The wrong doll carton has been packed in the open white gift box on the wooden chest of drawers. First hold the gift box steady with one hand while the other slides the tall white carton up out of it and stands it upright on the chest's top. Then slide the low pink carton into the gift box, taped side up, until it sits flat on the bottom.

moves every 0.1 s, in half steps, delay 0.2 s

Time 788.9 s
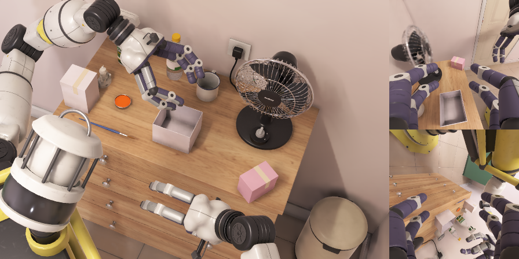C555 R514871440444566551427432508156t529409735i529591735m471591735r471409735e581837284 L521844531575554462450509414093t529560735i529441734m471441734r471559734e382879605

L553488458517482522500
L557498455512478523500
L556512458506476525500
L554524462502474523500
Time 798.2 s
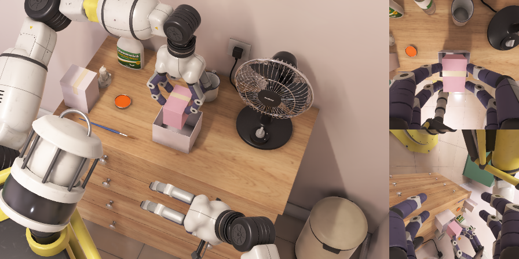C555 R514871441444566551427432507156t529409735i529591735m471591735r471409735e581837284 L515870542501600499593499463065t529546734i529455734m471455734r471545734e411819587

L498498501501500502500
hold
L500498500
L502500499e496494498
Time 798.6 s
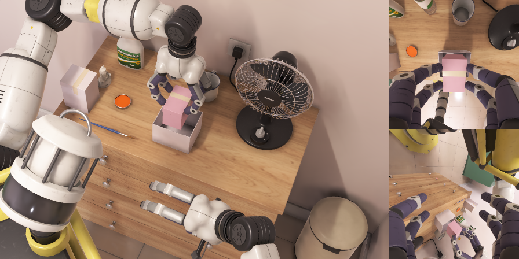C555 R514871441444566551427432507156t529409735i529591735m471591735r471409735e581837284 L515870542500600500593500463065t529546734i529455734m471455734r471545734e412818587

L503502500502500499500
L501506502
L500510500
L500514500500498500500
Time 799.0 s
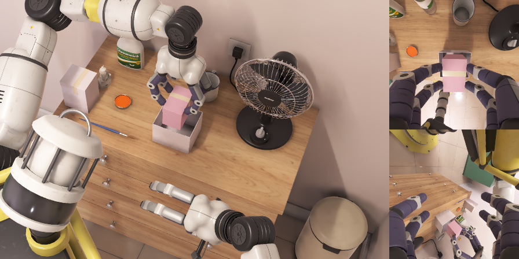C555 R514871440444566551427432507156t529409735i529591735m471591735r471409735e581837284 L516871542500600501593500463065t529546734i529455734m471455734r471545734e411818587

L502518499
L502524499
L500532500
L498538501
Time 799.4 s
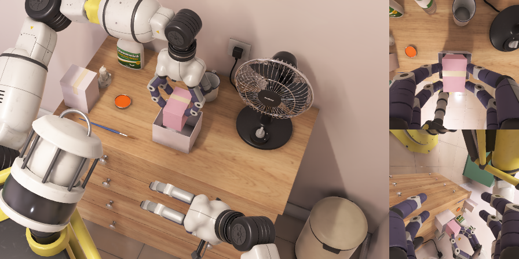C555 R514871440444566551427432507156t529409735i529591735m471591735r471409735e581837284 L516874542500600501593500464065t529546734i529455734m471455734r471545734e411820588

L500542500
L500544500
L500544500e493512508
L500540500
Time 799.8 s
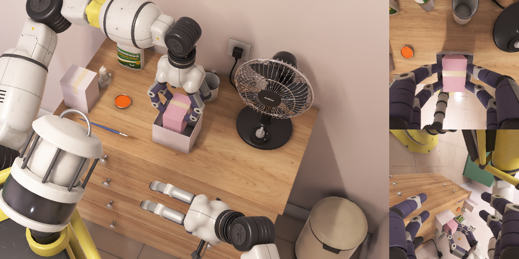C555 R514871441444566551427432507156t529409735i529591735m471591735r471409735e581837284 L516883542500600501593500464065t529546734i529455734m471455734r471545734e411824590

L500534500
L498528501
L498522501
L500516500
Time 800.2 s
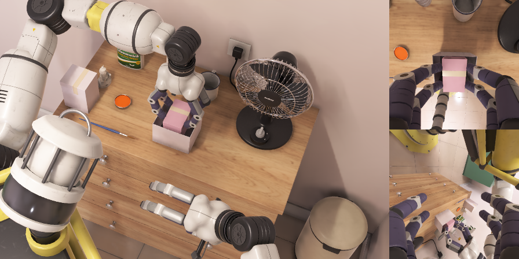C555 R514871441444566551427432507156t529409735i529591735m471591735r471409735e581837284 L516892542500600501593501464065t529546734i529455734m471455734r471545734e410826591

L502514499
L500512500
L500508500
hold
